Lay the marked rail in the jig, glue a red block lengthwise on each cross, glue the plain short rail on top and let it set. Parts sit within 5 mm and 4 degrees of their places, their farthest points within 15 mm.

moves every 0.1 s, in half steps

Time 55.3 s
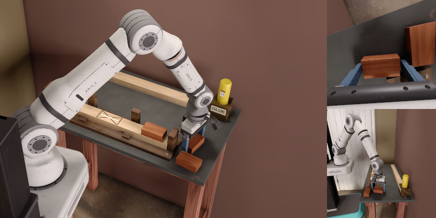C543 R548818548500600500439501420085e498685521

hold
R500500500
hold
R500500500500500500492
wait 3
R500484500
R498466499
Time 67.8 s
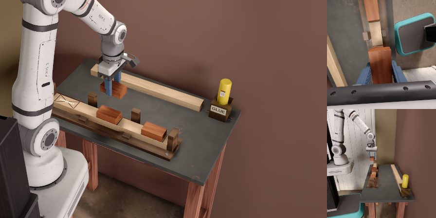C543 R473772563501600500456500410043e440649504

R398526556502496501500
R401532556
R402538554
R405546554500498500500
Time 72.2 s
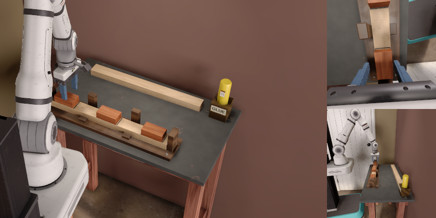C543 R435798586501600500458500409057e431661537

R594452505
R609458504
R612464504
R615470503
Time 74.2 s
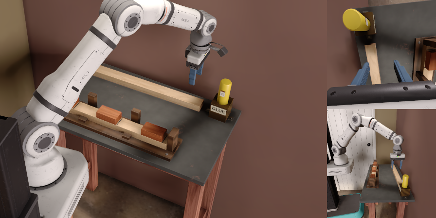C543 R550776591500600500459500409057e484680534

R616496505
R609500504
R598502503
R573506502
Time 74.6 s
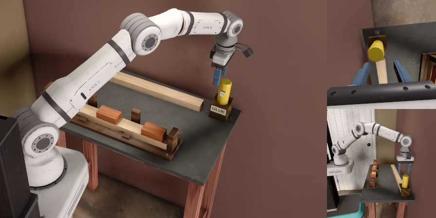C543 R571776591500600500459500409057e497697536

R549508502
R523506502
hold
hold
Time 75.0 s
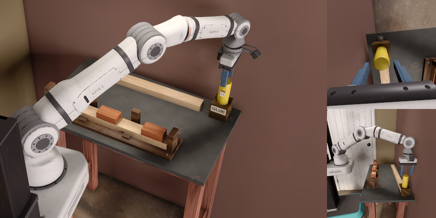C543 R576778592500600500459500409057e502705537

hold
hold
R501516498
R501534498499498502500
R501552498
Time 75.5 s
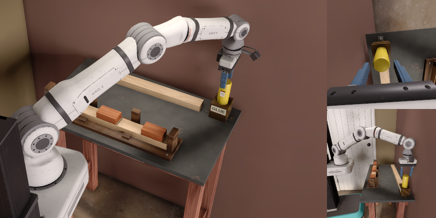C543 R576781591500600500459500409057e502706538

R500558500
R498550499
R500540500501500498482
R500522500
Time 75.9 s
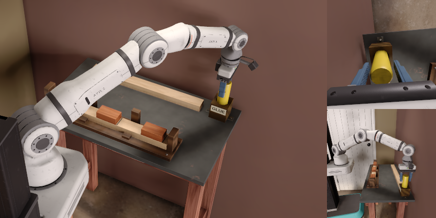C543 R576791591500600500459500409057e503709538

R500510500
hold
R500500500
hold
R500500500500500500496
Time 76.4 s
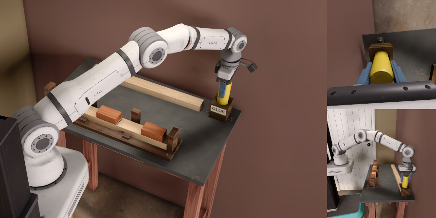C543 R576792591500600500459500409041e503710538

hold
hold
hold
R500482500
R500464500
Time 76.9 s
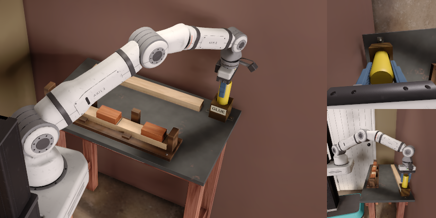C543 R576790592500600500459500409041e503710538

R500438500
R496426499
R476422499
R447428500
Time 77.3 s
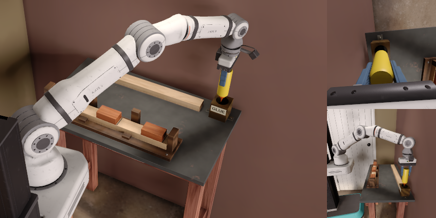C543 R573777591500600500459500409041e501703537

R416442499
R397454498
R385468497
R380476497
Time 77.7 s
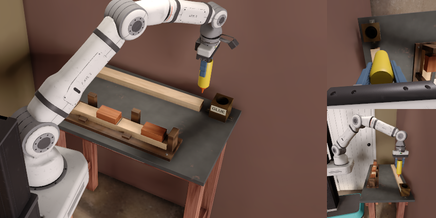C543 R552768591501600500459500409041e487683534

R378484499
R381486499
R381490499
R380492497
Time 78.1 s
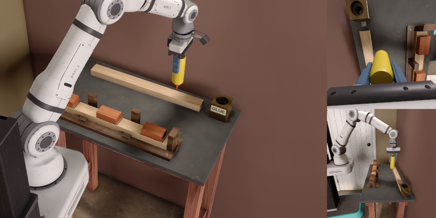C543 R528766591501600500459500409041e472669530

R378496499
R380496497
R381498499
R380500497
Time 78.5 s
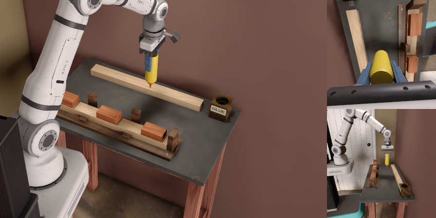C543 R504766590501600500459500409041e459661526

R380502497
R381502499
R380504500
R380506500
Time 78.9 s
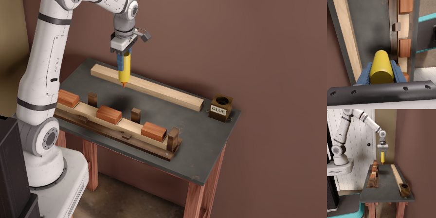C543 R480767590501600500459500409041e447656522

R380506497
R380506497
R380508497
R380512500
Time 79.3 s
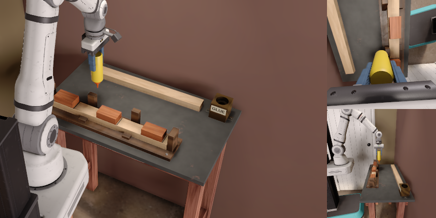C543 R456769589501600500459500409041e438653519

R380514500
R383514500
R388516499
R401518499
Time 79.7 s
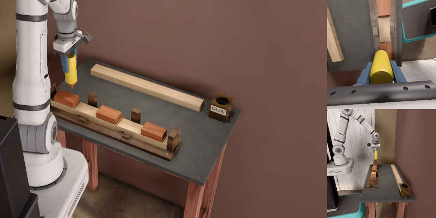C543 R433772588501600500459500409041e430652518

R426518499
R452516501
R476510502
R492504501
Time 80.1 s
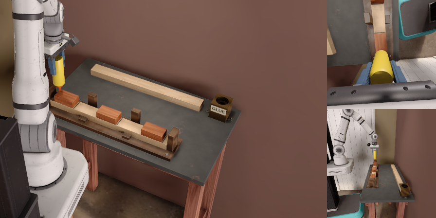C543 R424775589500600500459500409041e426653521

hold
hold
hold
R501508498502500501500
R506514495
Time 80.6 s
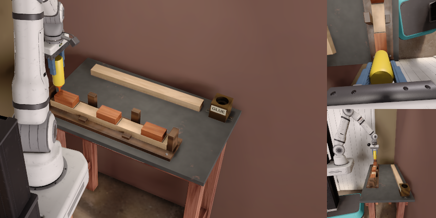C543 R424775589500600500459500409041e426653521

R514512491
R523504490
R530498487
R534498485
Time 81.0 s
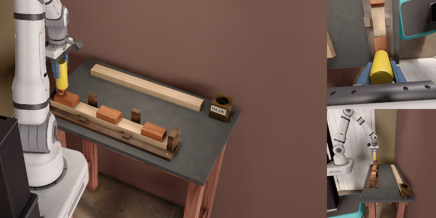C543 R428777587499600500459500409041e428653520

R535498484
R536500482
R535500484
R536498482
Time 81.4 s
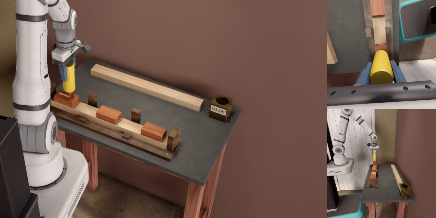C543 R435777583499600500459500409041e430652518

R542488481
R552478477
R566476469
R575482463
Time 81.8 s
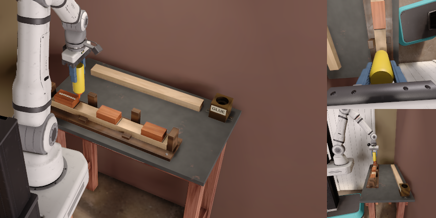C543 R445774579499600501459500409041e433651513

R580496460
R580508463
R572518467
R560522473
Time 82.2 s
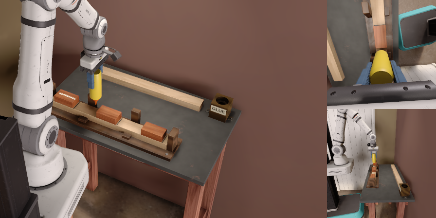C543 R461775571499600501459500409041e438650510

R546516479
R538506483
R532500484
R532498484
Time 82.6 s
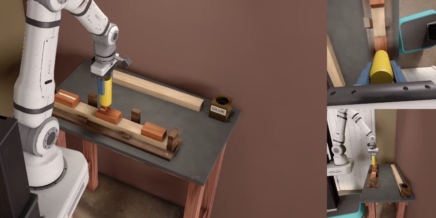C543 R469777568499600501459500409041e441651511

R534498485
R535498484
R534500485
R534498485
